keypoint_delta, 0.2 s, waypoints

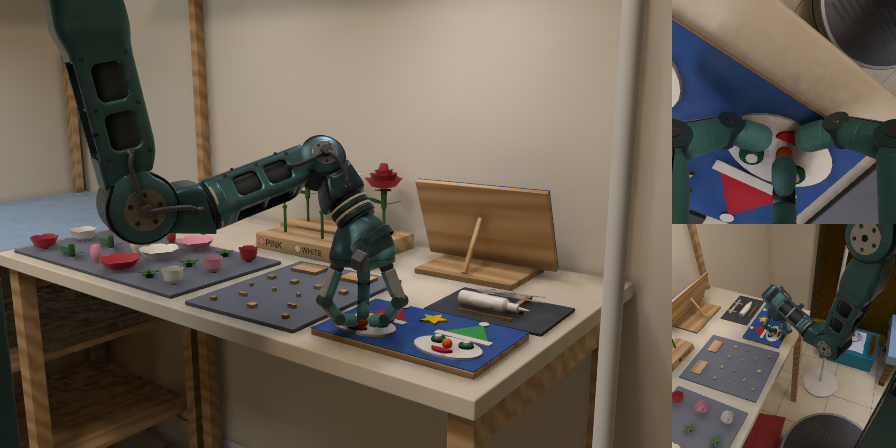R 33 362 981, 0 100 0, -83 0 56, 19, tips 0 -19 137, 16 9 136, -15 8 135. Base. Camera 387, 0 21 98, 100 2 0

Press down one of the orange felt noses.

R500500499503500497495500502t500500500i500500500m497502504 B500500500
